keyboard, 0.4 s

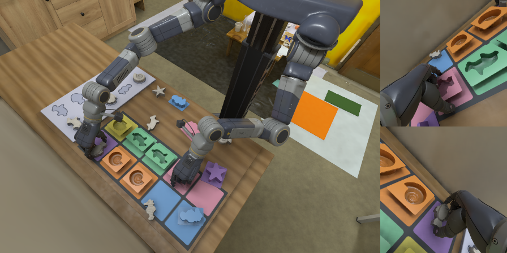R -322 754 359, 0 100 0, -43 0 -90, 45, tips 15 6 124, 15 87 125, 6 43 73, -10 40 65, -21 39 58. L 16 754 260, 0 100 0, 63 0 78, 57, tips 15 2 124, 15 -96 125, 6 -44 74, -10 -40 66, -21 -39 59. Base. Camera 783, 5 84 53, 100 -6 0

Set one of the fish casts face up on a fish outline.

R> r2 x15 thumb 0 3 0 index 0 -3 0 middle 0 0 -3 ring 0 0 -3 little 0 1 -2 L> r2
